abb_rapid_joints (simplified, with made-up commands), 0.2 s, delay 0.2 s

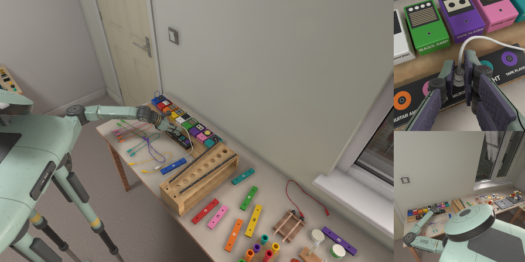R joints -16 84 89 109 118 54 -34, 669 -456 77, 29 -64 -71, -91 -41 0, 12. Torso joints 574. Base. Camera -392 -653 1108, 71 5 -70, 7 -100 -1
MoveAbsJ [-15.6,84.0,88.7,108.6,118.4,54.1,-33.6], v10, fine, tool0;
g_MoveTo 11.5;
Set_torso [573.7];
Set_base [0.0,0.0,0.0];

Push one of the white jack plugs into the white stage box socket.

MoveAbsJ [-15.5,82.3,90.6,107.5,119.5,53.2,-33.1], v80, fine, tool0;
g_MoveTo 7.4;
Set_base [-0.1,-0.2,0.0];
